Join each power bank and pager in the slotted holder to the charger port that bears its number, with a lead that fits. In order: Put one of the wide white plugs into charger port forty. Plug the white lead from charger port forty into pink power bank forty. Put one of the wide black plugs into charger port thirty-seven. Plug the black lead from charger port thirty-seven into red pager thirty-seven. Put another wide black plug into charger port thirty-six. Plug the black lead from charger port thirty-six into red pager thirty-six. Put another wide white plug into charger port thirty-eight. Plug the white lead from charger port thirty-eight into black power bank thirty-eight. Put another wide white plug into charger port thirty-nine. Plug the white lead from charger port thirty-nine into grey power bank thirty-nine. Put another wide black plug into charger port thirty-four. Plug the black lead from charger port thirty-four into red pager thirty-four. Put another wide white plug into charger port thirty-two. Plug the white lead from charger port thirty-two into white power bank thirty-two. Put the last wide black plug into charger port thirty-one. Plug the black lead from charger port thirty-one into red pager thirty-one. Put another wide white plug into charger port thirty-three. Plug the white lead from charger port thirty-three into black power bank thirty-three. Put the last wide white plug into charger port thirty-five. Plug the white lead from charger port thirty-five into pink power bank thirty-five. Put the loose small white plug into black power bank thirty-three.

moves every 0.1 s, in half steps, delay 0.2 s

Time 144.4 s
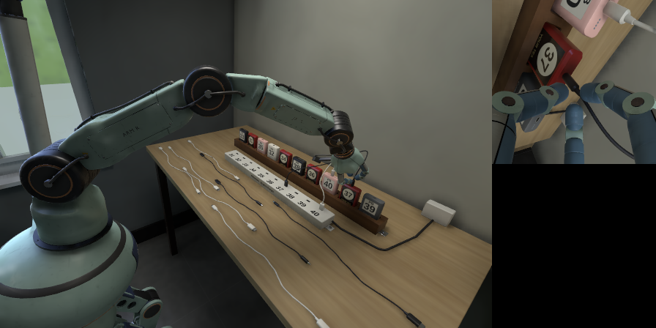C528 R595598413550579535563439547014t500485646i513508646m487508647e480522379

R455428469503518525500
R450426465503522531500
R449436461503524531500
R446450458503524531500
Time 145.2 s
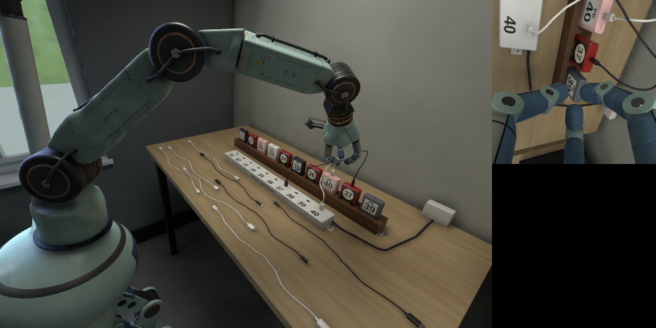C528 R574575398530591528590463524014t500485646i513508646m487508647e468505373

R436494465503524531500
R433502482503524531500
R431508499504524532500
R428518522504524532500
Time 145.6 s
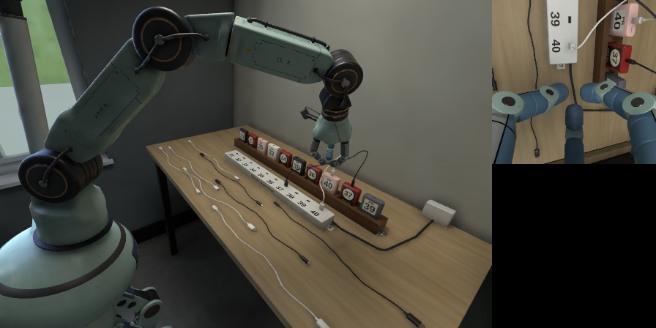C528 R561573390516595528598481508014t500485646i513508646m487508647e465501371

R427526540503524531500
R424532554504524530500
R421538563504522530500
R421540563504522530500
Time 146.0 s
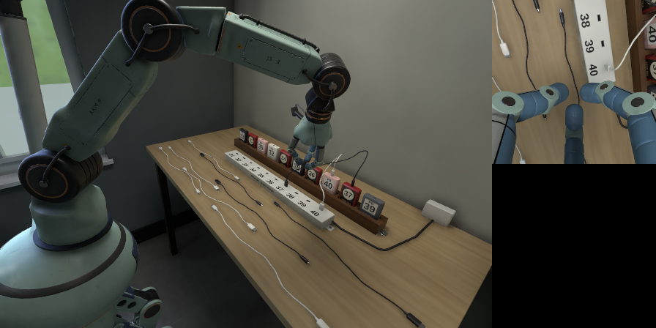C528 R546576394500596529599504489014t500485646i513508646m487508647e461498372

R424538563504522530500
R423538564504524532500
R421538566504524532500
R423538564504524530500
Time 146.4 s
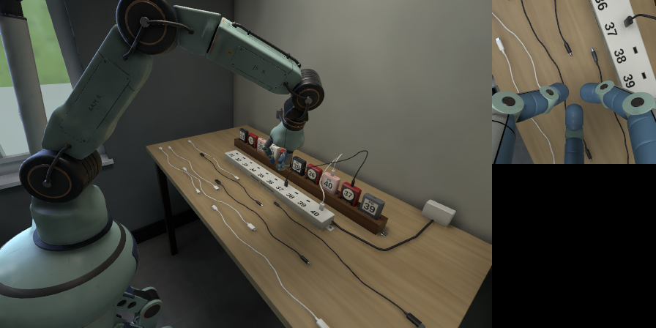C528 R526585409483592534592528471014t500485646i513508646m487508647e457495377

R423538564506522528500
R423538564506522528500
R424540563504522530500
R427546560503522528500
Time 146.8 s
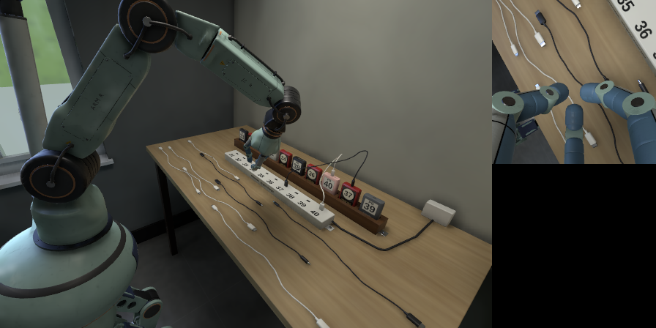C528 R511593422471587541579546459014t500485646i513508646m487508647e455495381

R430554557504522527500
R434566553504520524500
R442578547504516521500
R451588541503514517500
